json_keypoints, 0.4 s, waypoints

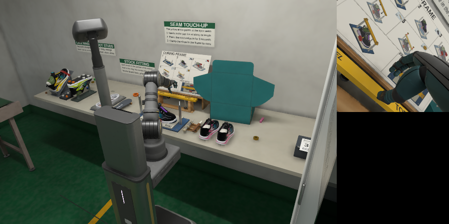R 637 219 165, 38 0 -93, 93 0 38, 46, tips 13 11 104, 17 69 106, 3 69 105. Base. Camera -803 -695 922, 73 49 -48, 53 -85 -7
{"arm": {"points": [591.9, 218.5, 275.8, 606.6, 218.6, 152.2, 667.4, 218.6, 176.9], "thumb": [13.0, 10.5, 104.5], "index": [17.4, 68.7, 105.7], "middle": [3.3, 68.7, 105.3]}, "base": [0.0, 0.0, 0.000]}

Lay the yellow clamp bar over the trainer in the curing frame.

{"arm": {"points": [598.0, 219.9, 265.3, 611.6, 220.2, 141.7, 672.7, 220.1, 165.9], "thumb": [13.2, 10.2, 104.5], "index": [17.4, 68.8, 105.6], "middle": [3.3, 68.5, 105.3]}, "base": [0.0, 0.3, 0.000]}
